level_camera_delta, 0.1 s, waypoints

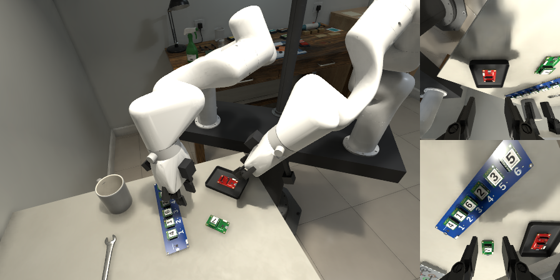R -104 499 369, 16 98 -8, 46 0 89, 39. L 67 476 432, -50 82 27, -49 -1 -87, 47. Camera 586, -4 65 76, 100 7 0

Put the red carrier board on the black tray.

R501500499501501501500 L510487495501499500500
